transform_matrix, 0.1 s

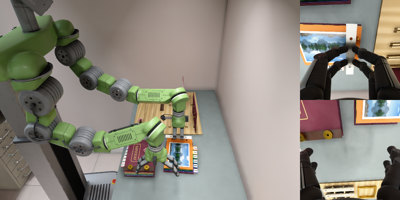R 472 -257 105, 0 1 -100, 98 -19 0, 126, tips 18 -88 138, 18 88 138, -18 88 138, -18 -88 138. L 602 -37 88, 0 1 -100, 19 98 1, 7, tips 19 11 145, 18 -12 145, -18 -12 145, -18 14 146. Base. Camera 465 -847 904, 0 82 -57, 100 -5 -7
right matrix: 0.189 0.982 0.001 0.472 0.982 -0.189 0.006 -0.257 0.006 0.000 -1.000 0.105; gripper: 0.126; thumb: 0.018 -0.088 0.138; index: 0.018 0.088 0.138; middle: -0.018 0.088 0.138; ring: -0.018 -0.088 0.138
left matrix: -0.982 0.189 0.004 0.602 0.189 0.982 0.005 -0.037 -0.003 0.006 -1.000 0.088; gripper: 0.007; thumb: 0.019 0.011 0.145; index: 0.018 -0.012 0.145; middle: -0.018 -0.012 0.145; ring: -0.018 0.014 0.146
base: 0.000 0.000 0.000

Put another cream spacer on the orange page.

right matrix: 0.189 0.982 0.001 0.472 0.982 -0.189 0.005 -0.256 0.005 0.000 -1.000 0.105; thumb: 0.018 -0.088 0.137; middle: -0.018 0.089 0.137; ring: -0.018 -0.088 0.137
left matrix: -0.983 0.181 0.011 0.606 0.181 0.983 0.009 -0.028 -0.009 0.011 -1.000 0.083; gripper: 0.000; thumb: 0.019 0.009 0.144; index: 0.018 -0.006 0.143; middle: -0.018 -0.004 0.142; ring: -0.018 0.005 0.142
